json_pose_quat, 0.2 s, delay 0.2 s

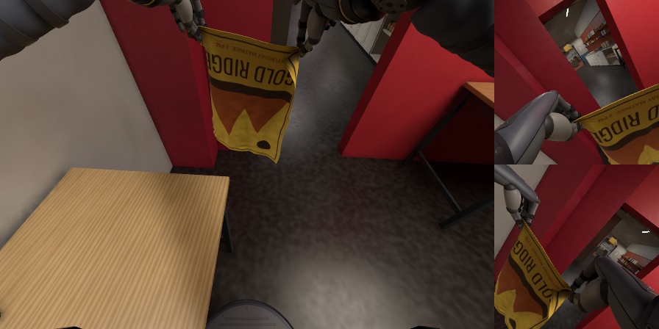R 579 -112 1299, 46 9 -89, 87 16 47, 0, tips 15 33 124, 18 47 124, 6 46 63, -10 43 55, -22 42 50. L 651 106 1299, 38 -20 -90, -88 24 -42, 0, tips 12 -43 124, 22 -52 126, 2 -50 125, -13 -47 122, -28 -49 109. Base. Head 0 49. Camera 134 0 1440, 66 0 -76, 0 -100 0
{"right": {"position": [0.579, -0.112, 1.299], "rotation": [0.153, 0.622, 0.746, 0.185], "gripper": 0.000, "thumb": [0.015, 0.033, 0.124], "index": [0.018, 0.047, 0.124], "middle": [0.006, 0.046, 0.063], "ring": [-0.010, 0.043, 0.055], "little": [-0.022, 0.042, 0.050]}, "left": {"position": [0.651, 0.106, 1.299], "rotation": [0.096, -0.585, 0.781, -0.197], "gripper": 0.000, "thumb": [0.012, -0.043, 0.124], "index": [0.022, -0.052, 0.126], "middle": [0.002, -0.050, 0.125], "ring": [-0.013, -0.047, 0.122], "little": [-0.028, -0.049, 0.109]}, "base": [0.000, 0.000, 0.000], "head": [-0.001, 0.852]}

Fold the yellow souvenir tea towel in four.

{"right": {"position": [0.574, -0.111, 1.302], "rotation": [0.155, 0.621, 0.745, 0.186], "thumb": [0.017, 0.057, 0.116], "index": [0.022, 0.025, 0.113], "middle": [0.006, 0.046, 0.062], "ring": [-0.010, 0.044, 0.055]}, "left": {"position": [0.646, 0.107, 1.302], "rotation": [0.098, -0.585, 0.780, -0.199], "thumb": [0.019, -0.077, 0.106], "index": [0.019, -0.029, 0.115], "middle": [0.004, -0.040, 0.120]}, "base": [-0.001, 0.000, 0.096], "head": [-0.001, 0.855]}
